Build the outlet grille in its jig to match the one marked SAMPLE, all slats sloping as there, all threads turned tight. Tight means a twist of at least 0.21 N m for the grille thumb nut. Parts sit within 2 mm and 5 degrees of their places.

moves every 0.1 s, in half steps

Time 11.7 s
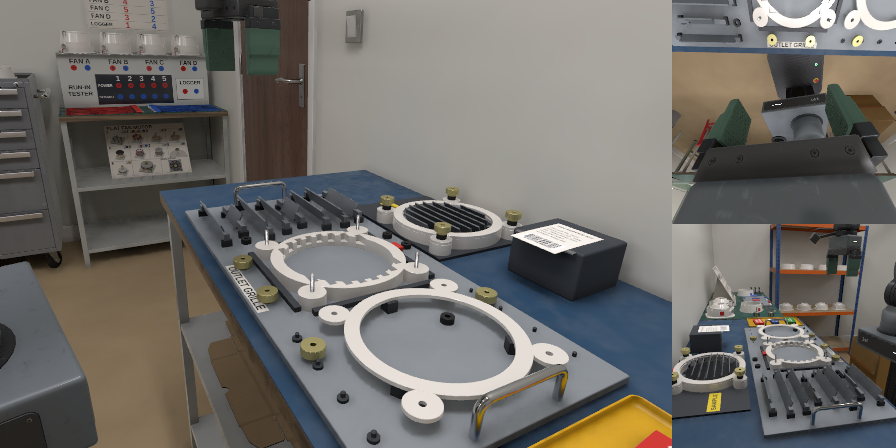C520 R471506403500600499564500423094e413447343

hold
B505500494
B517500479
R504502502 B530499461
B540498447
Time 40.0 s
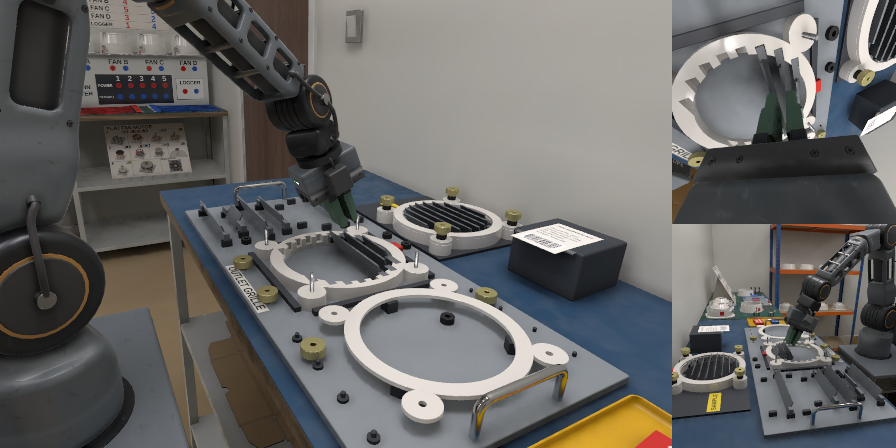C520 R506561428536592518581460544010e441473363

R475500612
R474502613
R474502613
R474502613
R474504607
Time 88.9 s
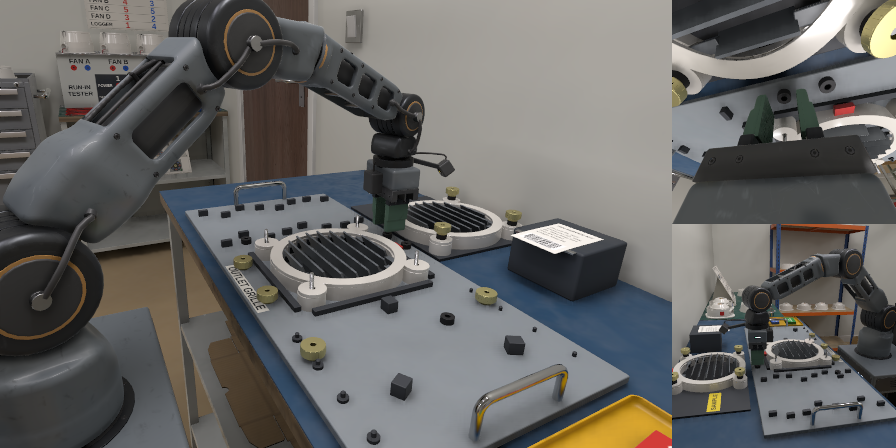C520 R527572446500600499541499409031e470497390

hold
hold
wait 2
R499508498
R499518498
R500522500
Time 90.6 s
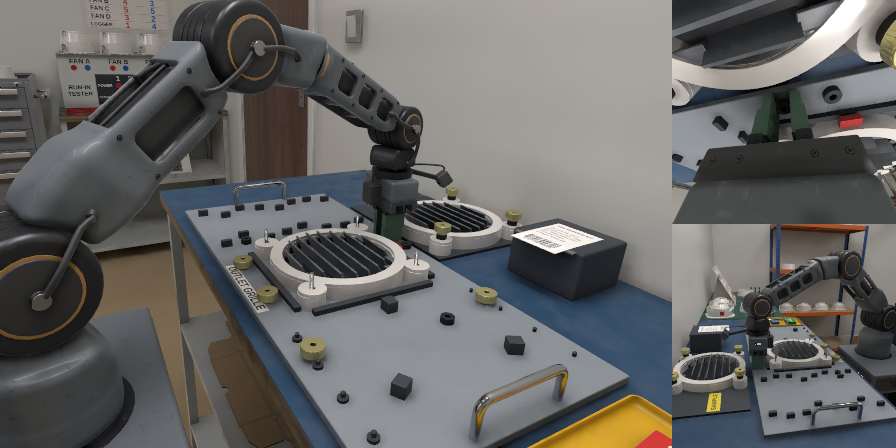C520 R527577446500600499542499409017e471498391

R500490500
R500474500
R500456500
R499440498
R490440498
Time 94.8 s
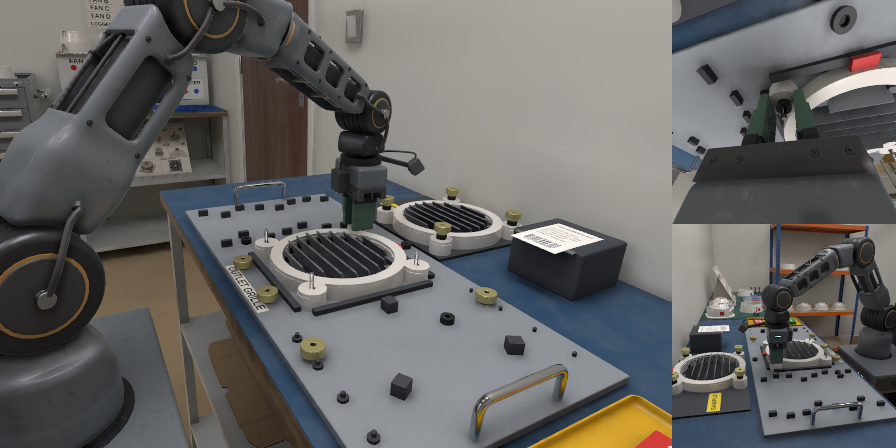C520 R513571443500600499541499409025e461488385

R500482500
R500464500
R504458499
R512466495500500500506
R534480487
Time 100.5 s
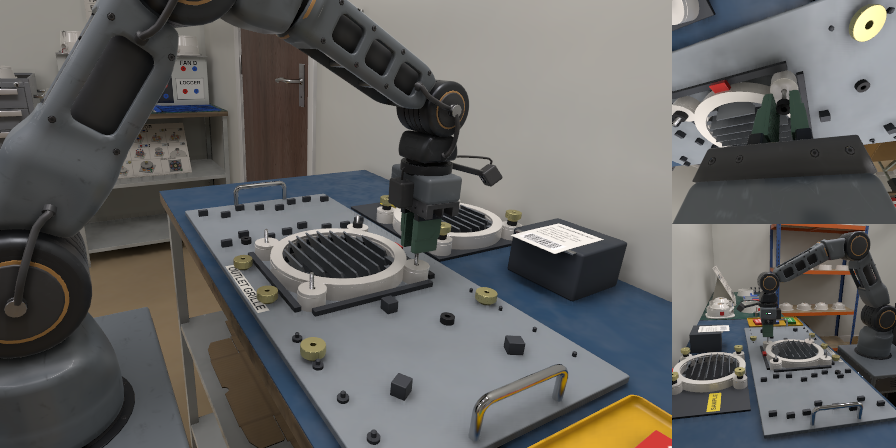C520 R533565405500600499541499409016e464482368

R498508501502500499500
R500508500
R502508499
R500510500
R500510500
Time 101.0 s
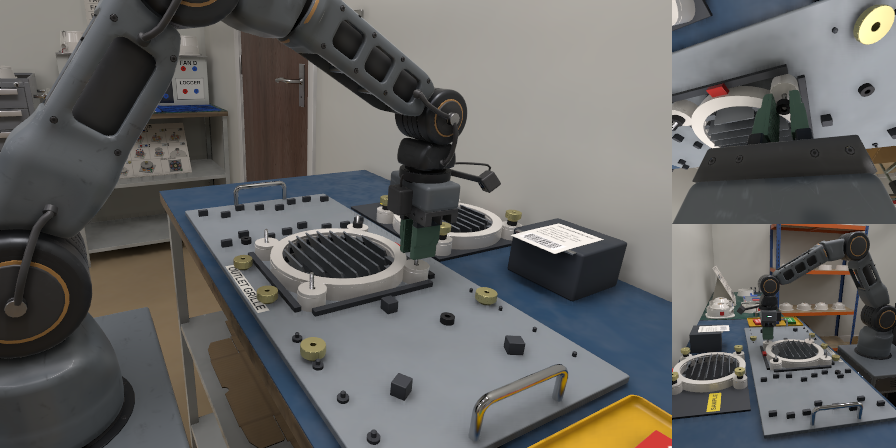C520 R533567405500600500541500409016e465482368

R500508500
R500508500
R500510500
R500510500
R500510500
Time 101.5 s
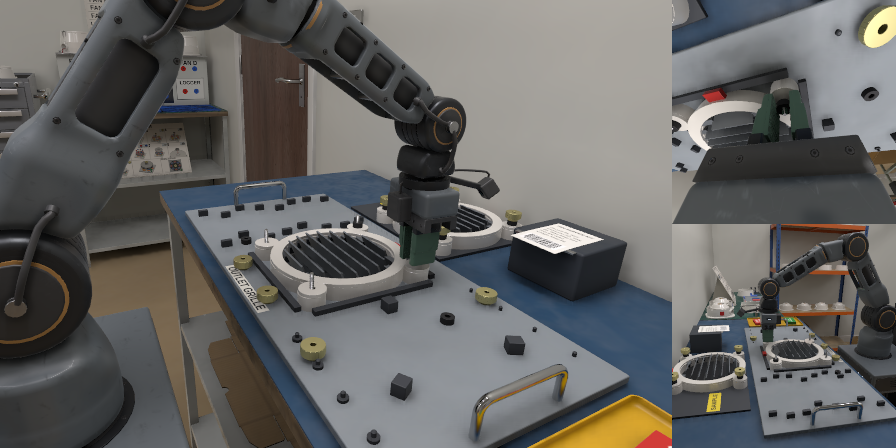C520 R533570405500600500541500409016e466483369

R500510500
hold
R499502498
hold
R500500500
hold
R500500500500500500510
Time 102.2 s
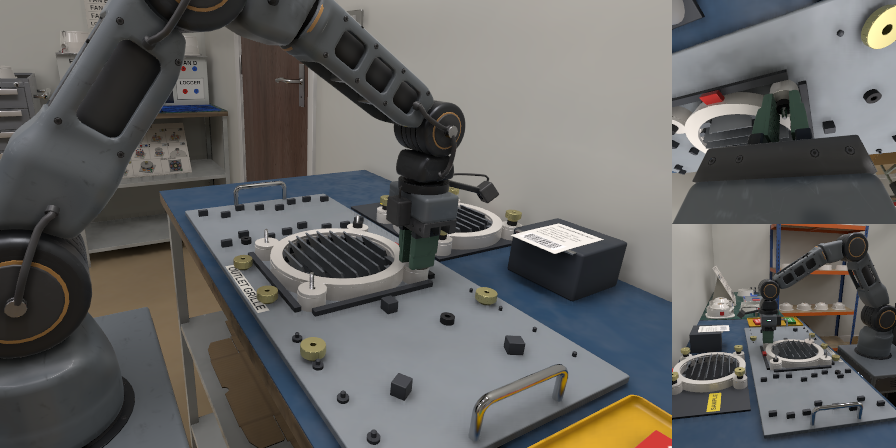C520 R533571405500600500541500409016e466483369

R500500500500500500509
hold
hold
hold
hold
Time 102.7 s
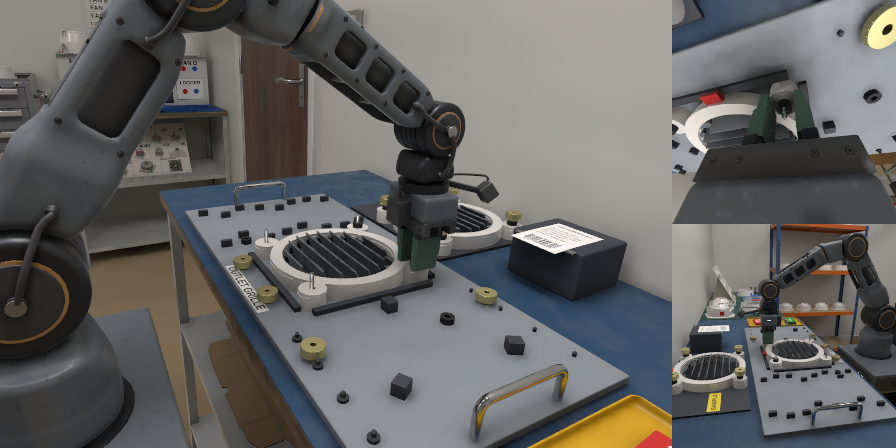C520 R533571405500600500541500409025e466483369

R500490500
R500474500
R500464500
R500464497
R504470483500500500506
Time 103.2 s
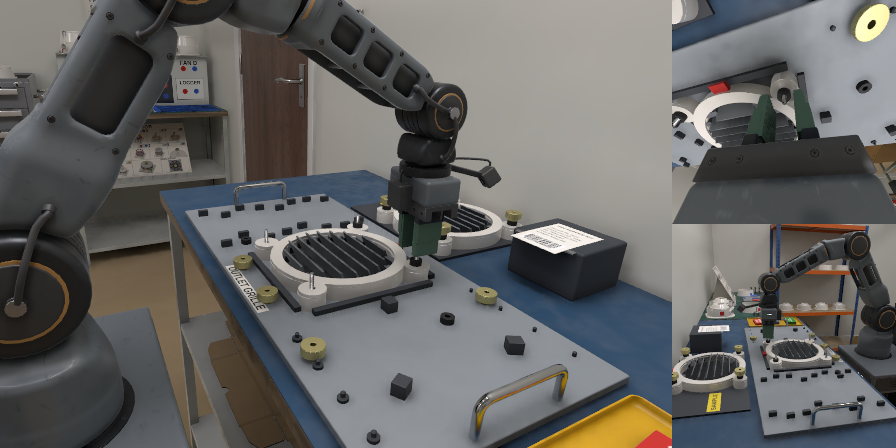C520 R533564405500600500541500409025e464481368

R508484461
R513496436
R517500413
R519504404
R518506410498500501500
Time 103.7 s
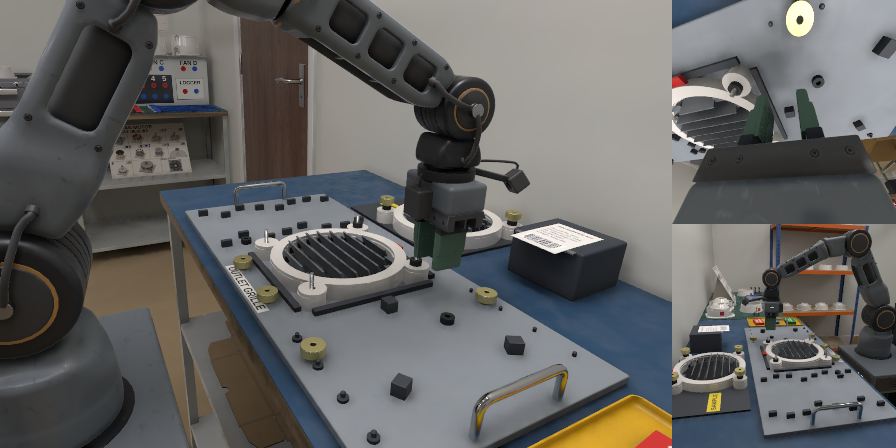C520 R536562386500600500541500409031e463479360

R513516433
R507530462
R504538483
R502538496
R500528500
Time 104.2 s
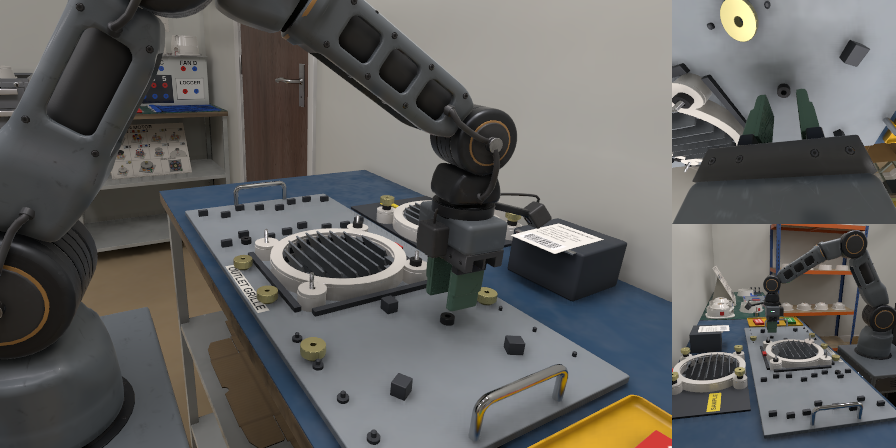C520 R538570376500600500541500409031e466480358

R500516500
R500506500
hold
hold
hold
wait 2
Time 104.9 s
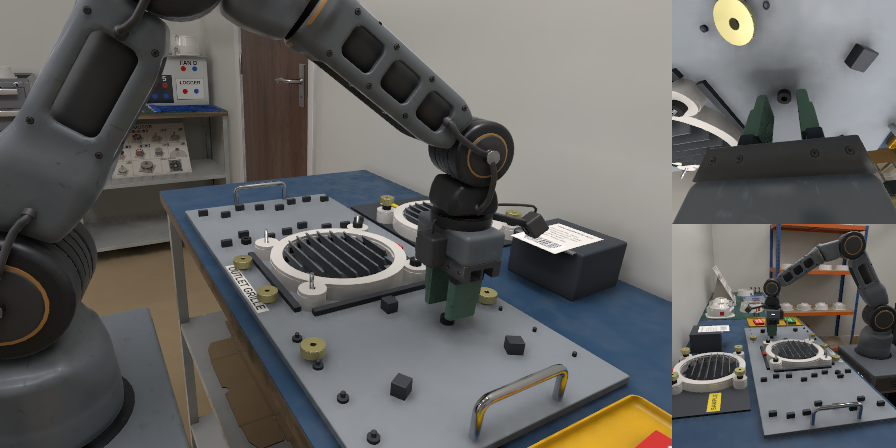C520 R538572376500600499541500409031e467481358

R500510500
R500520500
R500522500
R500518500500500500469
R500510500
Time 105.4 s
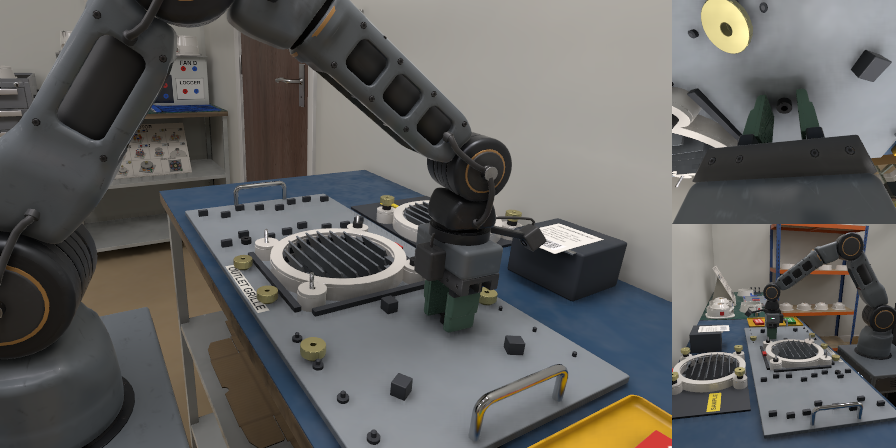C520 R538577376500600499541500409031e469482359

hold
R499500498
hold
hold
R500498500
R500482500
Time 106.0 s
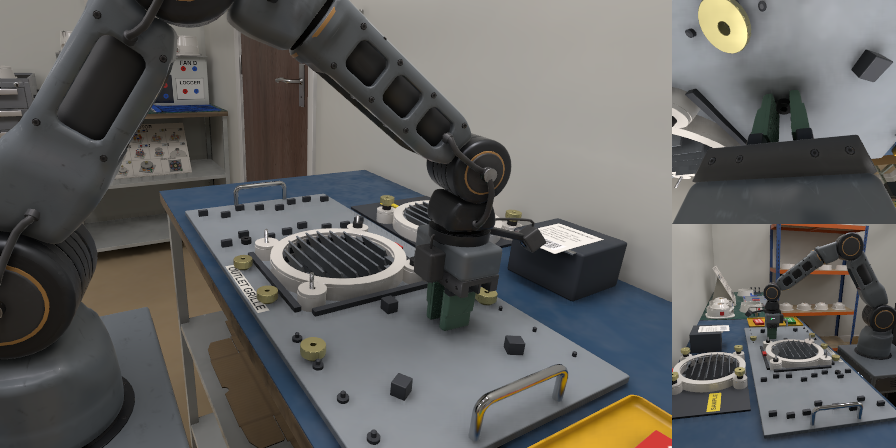C520 R538577376500600499541500409017e469482359

R500462500
R500444500
R498436501
R480448504
R457468508
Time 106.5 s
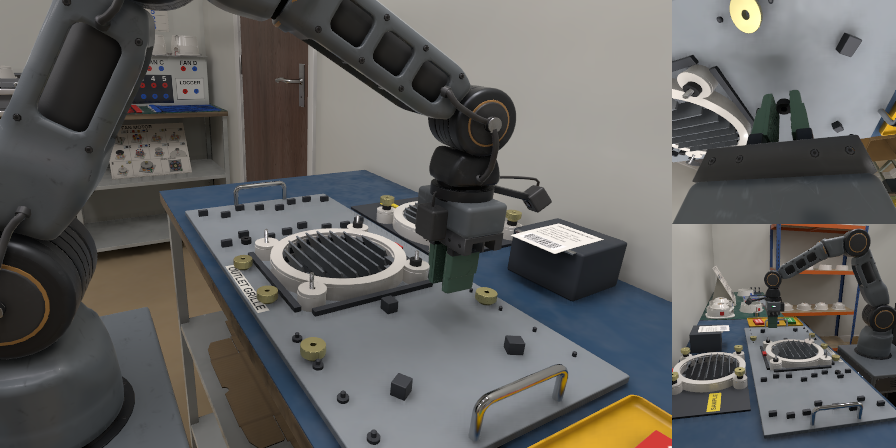C520 R537564376500600500541500409017e462478357

R427486513
R404496520
R392500522
R391500521
R395500520
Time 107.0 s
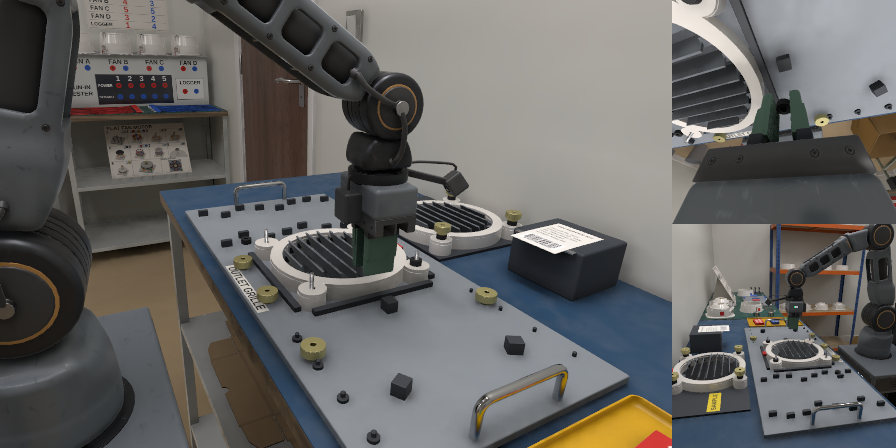C520 R511561382501600499541499409017e442471353

R405502519
R432508514
R460512509
R483510504
R493508501
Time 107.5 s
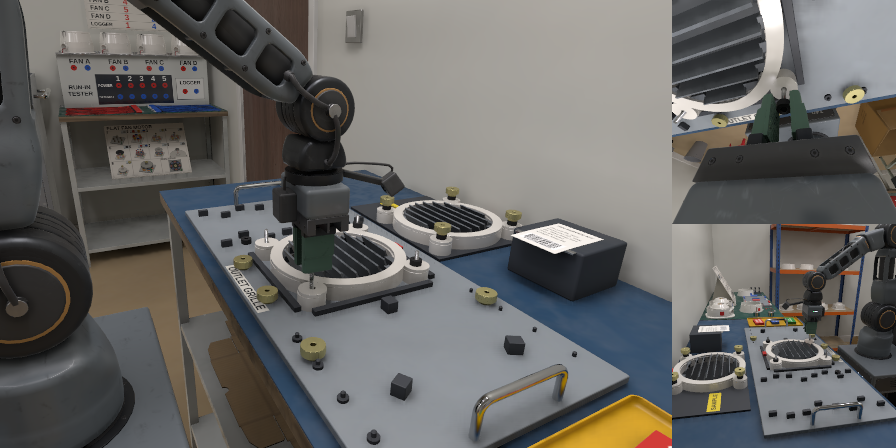C520 R495563385500600499541499409017e432470349

hold
hold
hold
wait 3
R503504500
R503506500
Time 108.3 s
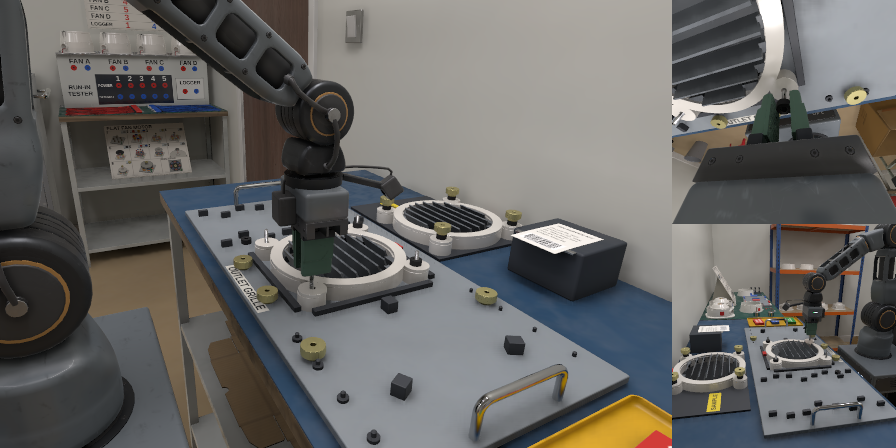C520 R495564385500600499541499409017e432470350

R503508500500498500500
R500508500
R500510500
R500510500
R500510500
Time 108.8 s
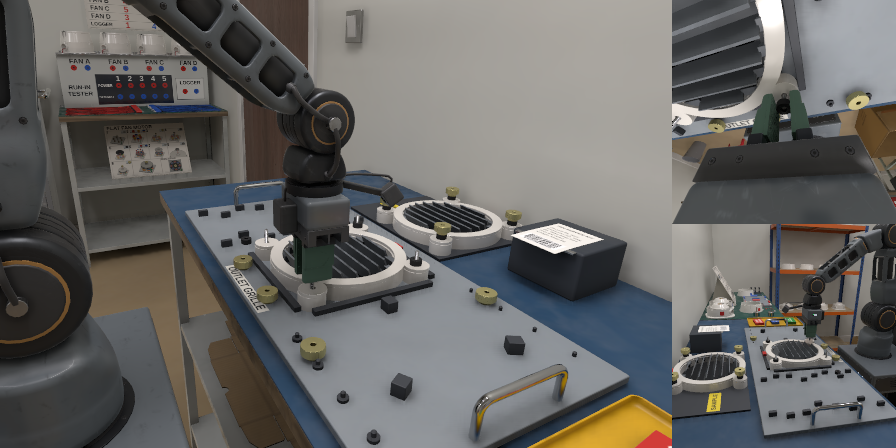C520 R495567385500600499542499409017e434470350

R500510500
R500510500
R500508500
R500508500
R500510500
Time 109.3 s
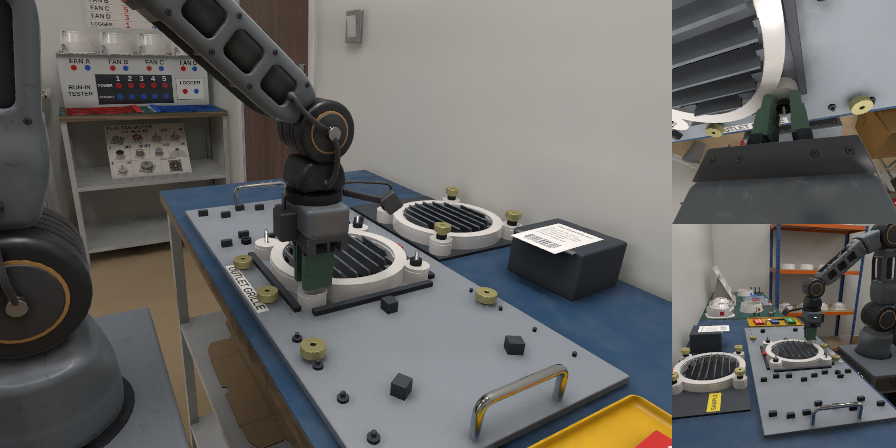C520 R495569385500600499542499409017e435470351

R500510500
R500506500
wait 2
R500500500500500500510
R500500500500500500508
hold
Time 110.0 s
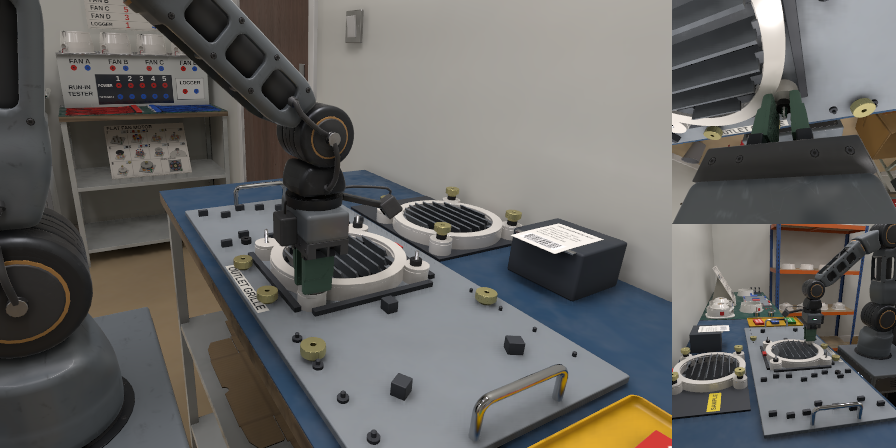C520 R495571385500600499542499409018e436471352

hold
R500496500
R500480500
R500464500
R498462501500502500500
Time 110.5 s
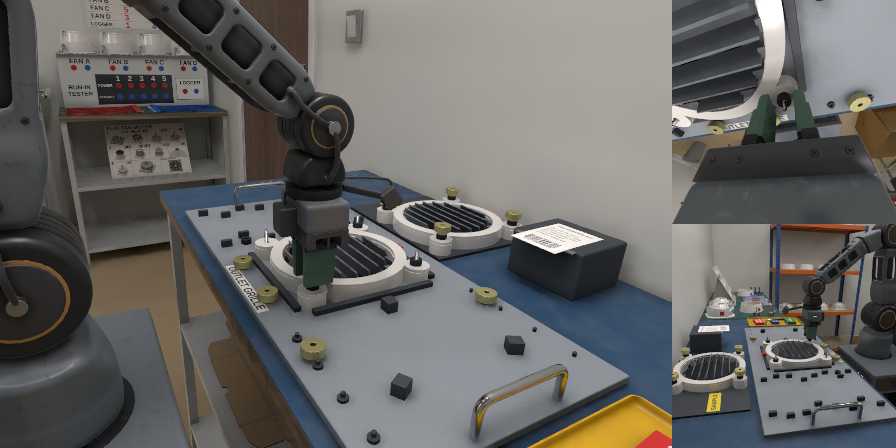C520 R495566385500600499542499409025e434470350

R495470507500508500500
R484480527500524500500
R473490548501540502500
R462498563501554502500
R455502573500562500500
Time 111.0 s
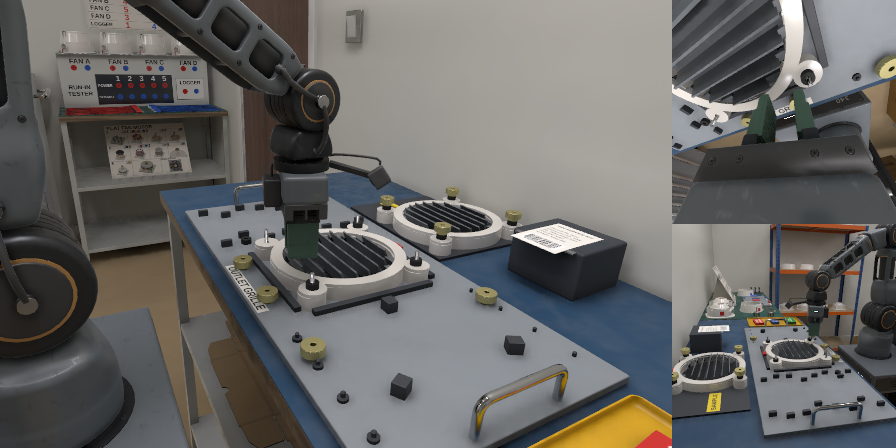C520 R490562395500600500514500401025e431470350

R451502577500566500500
R452502579501568502500
R452502576501568502500
R453500578501566502500
R451500577501566502500
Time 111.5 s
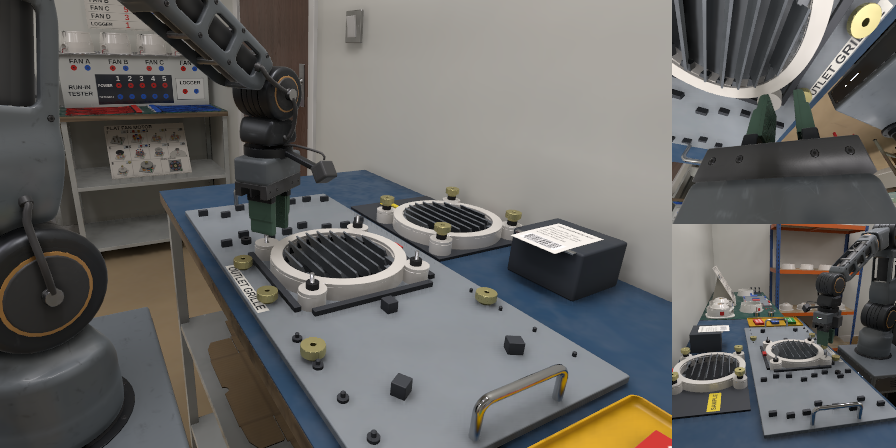C520 R477562416500600499453499412025e435471356

R451502577500566500500
R454504575500564500500
R460508569501560502500
R471522549503542500500
R484534527503524500500
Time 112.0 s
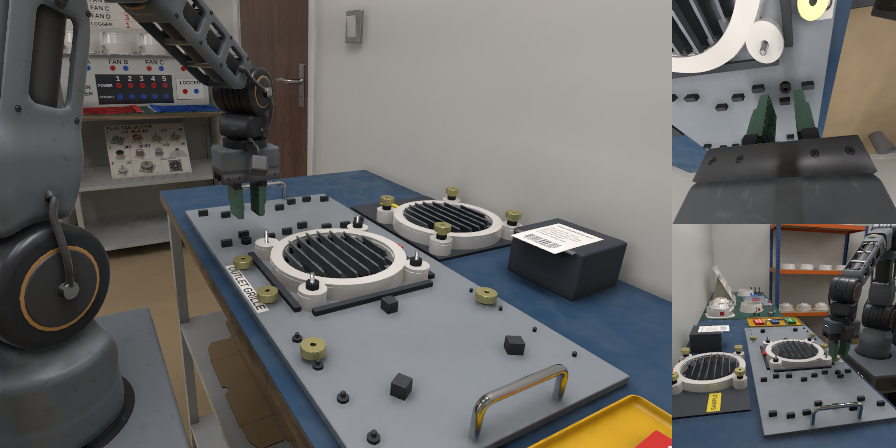C520 R466564435500600499414499449025e437473367

R494538511
R498536501500502500500
R500524500
R500512500
hold
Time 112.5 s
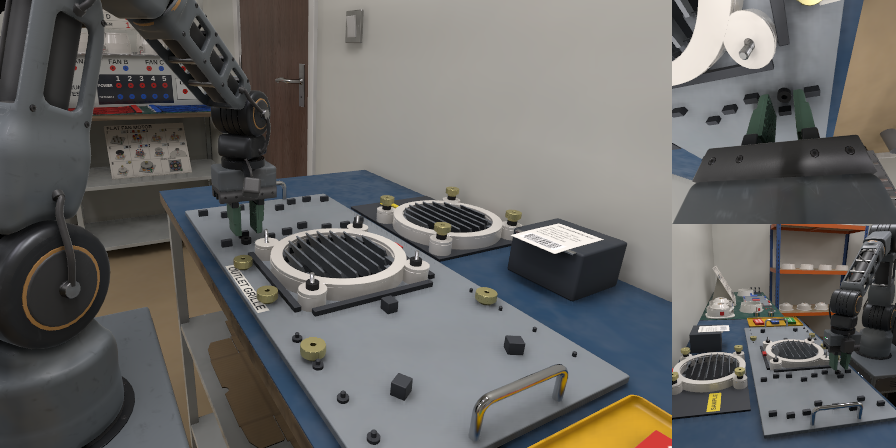C520 R465572436500600500412500453025e438474371

hold
hold
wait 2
R502510499
R502520499
R502522499
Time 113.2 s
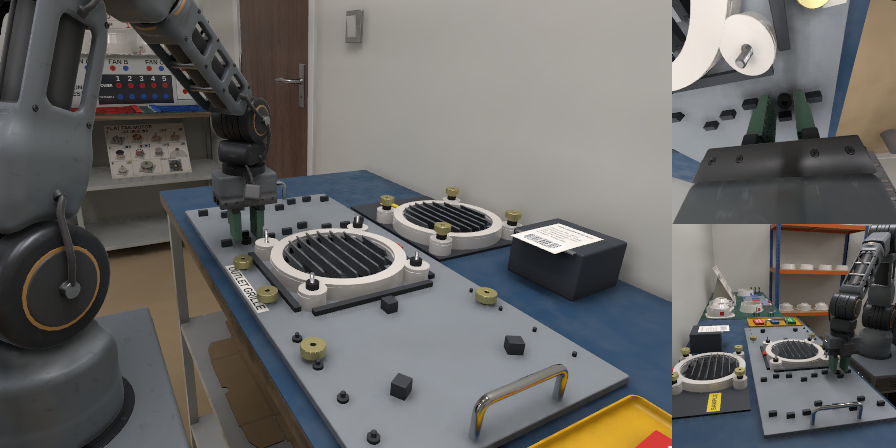C520 R465575436500600500412500453025e439475372

R500520500
R500512500
R500504500
hold
R500500500500500500475
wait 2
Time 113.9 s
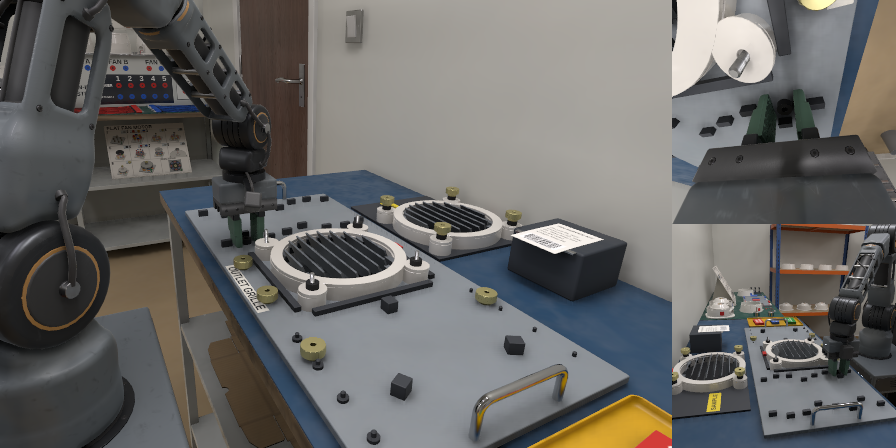C520 R465577436500600500412500453025e439475374

hold
hold
hold
R500490500
R499474498
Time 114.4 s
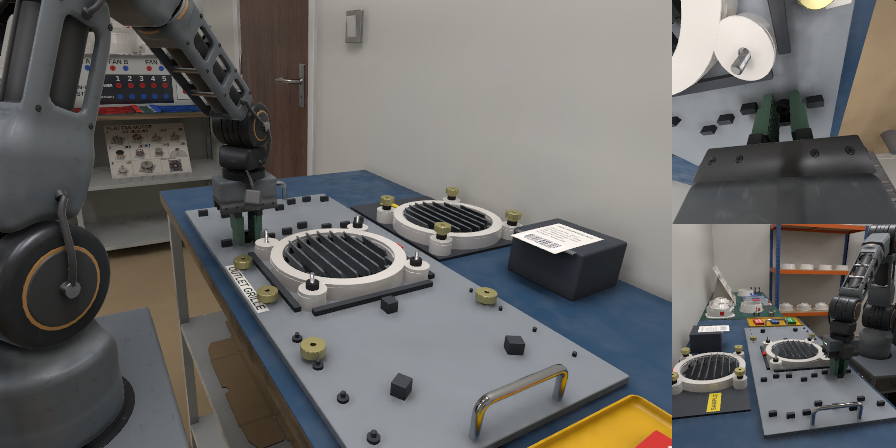C520 R465575436500600500412500453017e439475374

R500456500
R500440500
R506442492
R515458481
R531476465
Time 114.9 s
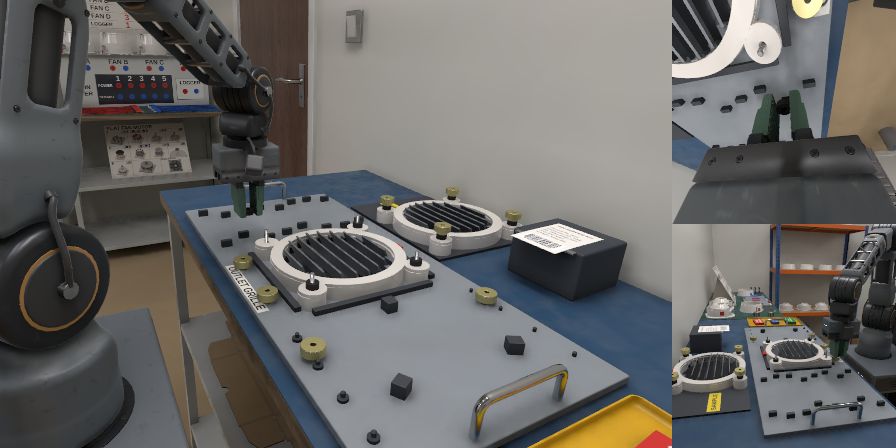C520 R467562433500600500412500453017e437473366

R543490446
R543500446
R531508462
R517512480
R506510492
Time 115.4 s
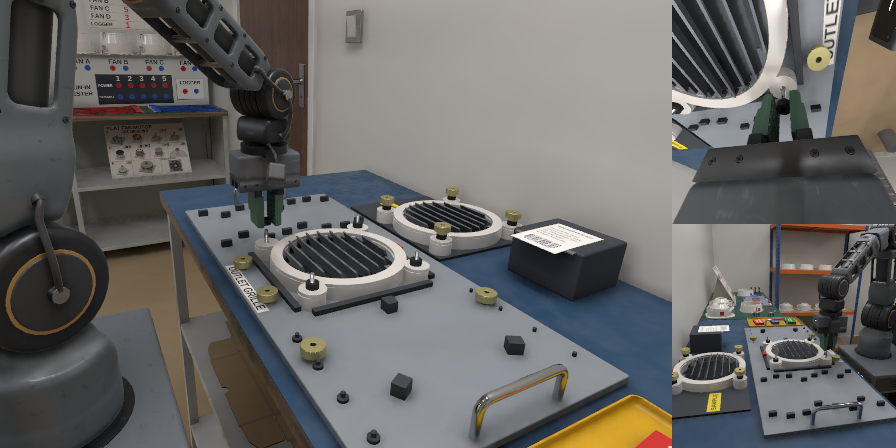C520 R475563423500600500412500453017e436472360

R502506499
hold
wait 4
R500502500
R500504500
R500506500
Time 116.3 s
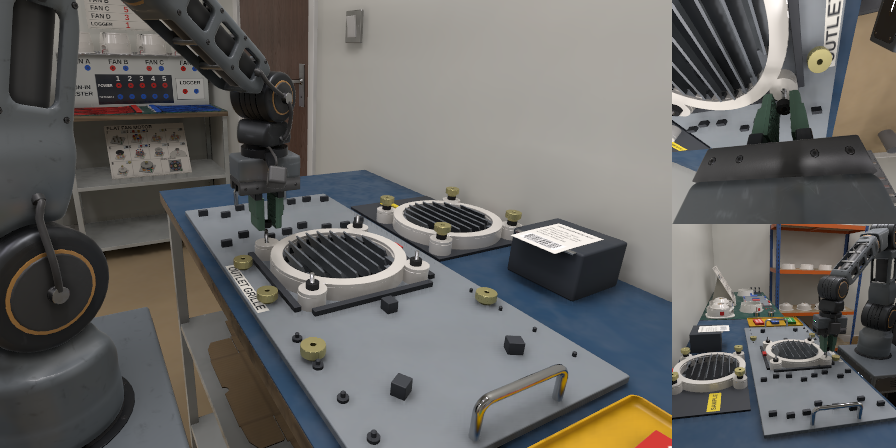C520 R475564423500600500412500453017e437472361

R500508500
R500510500
R500510500
R500508500
R500508500
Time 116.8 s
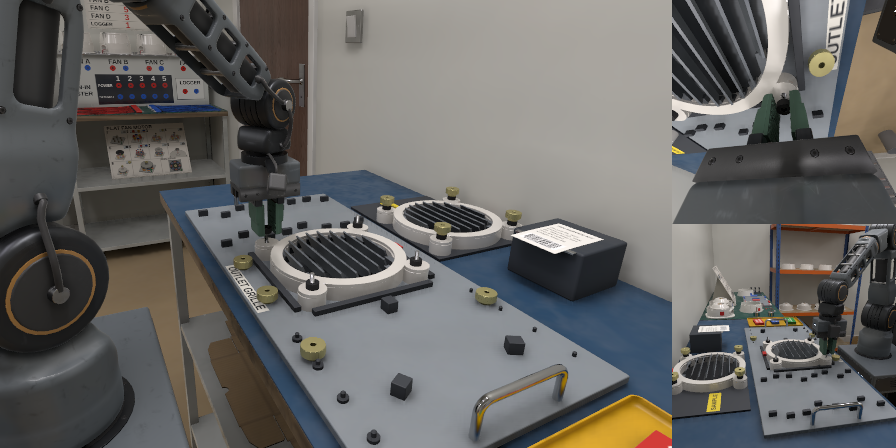C520 R475567423500600500412500453017e437472362

R500510500
R500510500
R500510500
R500510500
R500508500
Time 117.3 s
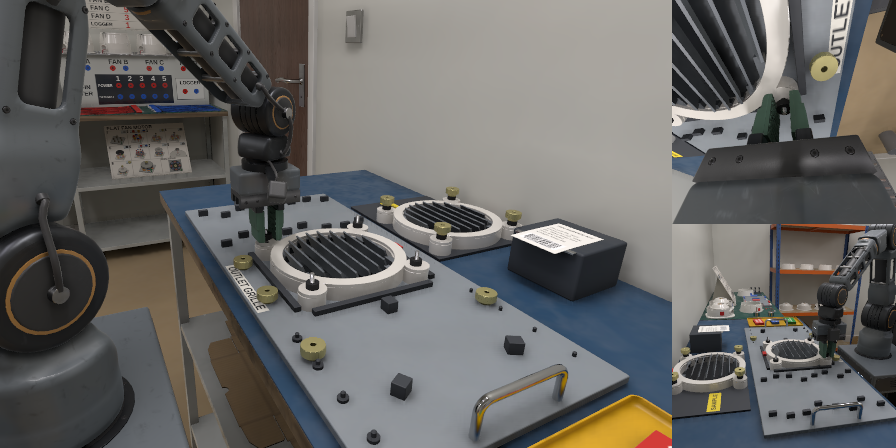C520 R475569423500600500412500453017e438472363

R500508500
R500506500
hold
R500500500
hold
hold
R500500500500500500510
R500500500500500500509
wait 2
